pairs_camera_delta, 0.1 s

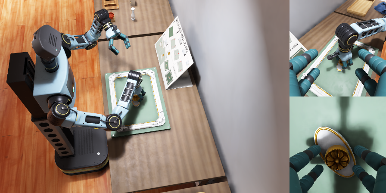R -60 2 1686, 0 53 85, 94 30 -18, 51, tips 20 -34 130, 19 34 131, -19 34 130, -19 -34 131. L -132 -278 1509, 53 84 10, -78 53 -34, 63, tips 19 40 131, 19 -39 131, -19 -39 131, -19 39 131. Base. Camera 1486, 1 -53 -85

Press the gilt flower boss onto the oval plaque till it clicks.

R: position x=+0 y=+0 z=+0 grip=+5 thumb thumb_x=-2 thumb_y=-3 thumb_z=+1 index index_x=+0 index_y=+2 index_z=+1 middle middle_x=+0 middle_y=+2 middle_z=+1 ring ring_x=+0 ring_y=-3 ring_z=+0 | L: position x=+0 y=+0 z=+0 rotation rx=+0.1 ry=-0.1 rz=+0.0 grip=-1 thumb thumb_x=+0 thumb_y=+0 thumb_z=+0 index index_x=+0 index_y=+0 index_z=+0 middle middle_x=+0 middle_y=+0 middle_z=+0 ring ring_x=+0 ring_y=+1 ring_z=+0
